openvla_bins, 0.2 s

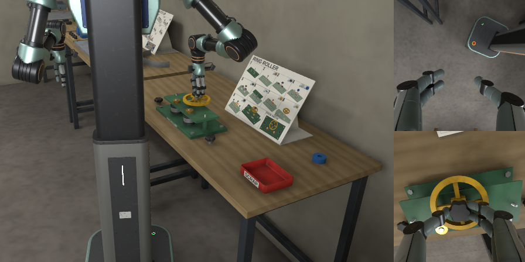R 1 -178 1907, -3 89 45, 38 43 -82, 30, tips 0 -24 145, 12 23 147, -12 23 146. L -605 -224 1853, -3 89 45, 44 41 -79, 55, tips 0 37 145, 12 -35 147, -12 -36 147. Base. Camera 1687, 3 -89 -45

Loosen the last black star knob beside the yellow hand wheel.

128 127 128 128 128 128 31 128 128 128 128 128 128 128 128 128 128 128 128 128 128 128 114 128 128 128 128 128 128 128 128 128 128 128 128
